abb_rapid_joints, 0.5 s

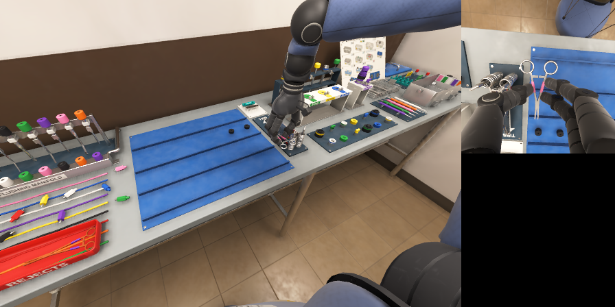R joints 132 54 -127 125 -75 19 54, 611 -337 103, 0 1 -100, -22 98 1, 14, tips 0 -19 176, 15 20 178, -15 14 178. Torso joints 603. Base. Head -14 44. Camera 135 -27 538, 69 -17 -70, -24 -97 0
MoveAbsJ [132.4,53.8,-126.8,125.3,-75.4,18.9,53.5], vmax, fine, tool0;
g_MoveTo 14.3;
Set_thumb [0.0,-19.3,176.2];
Set_index [15.2,20.4,178.0];
Set_middle [-15.2,14.5,177.8];
Set_torso [602.6];
Set_base [0.0,0.0,0.0];
Set_head [-14.1,44.1];

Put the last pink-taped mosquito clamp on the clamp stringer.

MoveAbsJ [135.0,55.0,-129.3,114.3,-79.2,22.1,41.7], vmax, fine, tool0;
g_MoveTo 0.3;
Set_thumb [0.0,-10.0,173.0];
Set_index [15.2,13.0,175.3];
Set_middle [-15.2,7.8,175.2];
Set_head [-14.0,44.2];
